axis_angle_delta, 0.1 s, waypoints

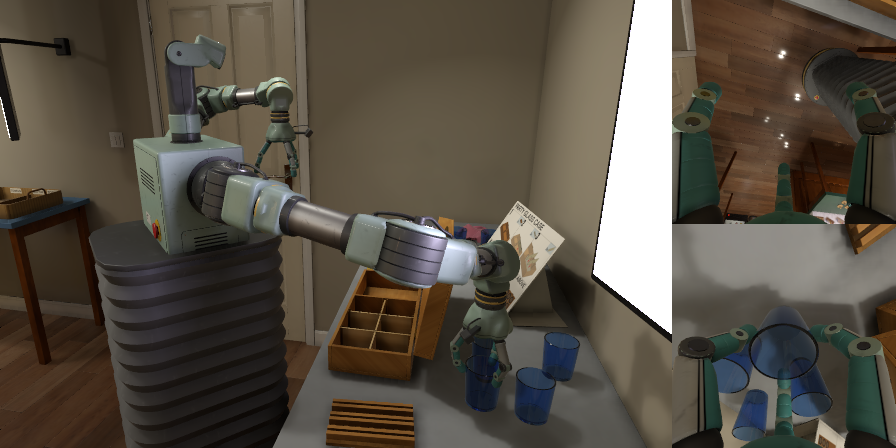R 459 -494 99, 0 0 -100, 26 97 0, 68, tips 0 -43 146, 36 20 146, -36 21 146. L 397 310 406, 0 0 -100, 0 -100 0, 142, tips 0 82 147, 71 -41 147, -71 -41 147. Base. Camera -229 -1033 670, 50 81 -29, 85 -53 -1

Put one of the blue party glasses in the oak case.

right position: -3.0 0.0 4.7; rotation: 0.43 0.20 0.88 0.9; gripper: 5.3; thumb: 0.0 1.8 -0.4; index: -2.3 -1.3 -0.7; middle: 2.3 -1.3 -0.7
left position: 0.0 0.1 0.0; rotation: -0.53 -0.85 0.01 0.1
base: 0.0 -0.1 0.0
